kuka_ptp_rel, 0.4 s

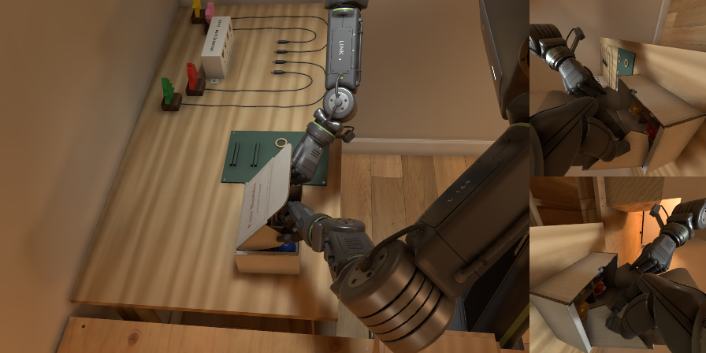R joints 64 27 -123 97 -30 -33 48, 462 -3 134, 72 3 -69, -5 100 0, 0, tips 12 26 104, 15 39 104, 6 38 54, -8 36 48, -18 35 44. L joints 65 45 -127 103 133 31 -120, 456 129 134, 73 4 -68, -5 100 0, 0, tips 12 -26 105, 15 -37 104, 5 -38 53, -8 -36 47, -19 -35 42. Torso joints 934. Base. Camera 344 646 983, 15 -61 -78, -99 -12 -10

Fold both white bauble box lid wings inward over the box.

R: PTP_REL {A1 0.38, A2 0.08, A3 -0.14, A4 0.25, A5 0.68, A6 0.11, A7 -0.31}
R: SET_thumb({thumb_x -0.8, thumb_y -3.6, thumb_z 1.0})
R: SET_index({index_x -0.9, index_y 4.3, index_z 1.7})
R: SET_middle({middle_x 0.0, middle_y 0.0, middle_z 1.7})
R: SET_ring({ring_x 0.2, ring_y -0.3, ring_z 1.0})
R: SET_little({little_x -0.3, little_y 0.0, little_z 1.2})
L: PTP_REL {A1 0.84, A2 -0.16, A3 -0.58, A4 0.35, A5 1.70, A6 -0.14, A7 -0.69}
L: SET_thumb({thumb_x -0.5, thumb_y 3.8, thumb_z 1.9})
L: SET_index({index_x -0.6, index_y -3.9, index_z 2.3})
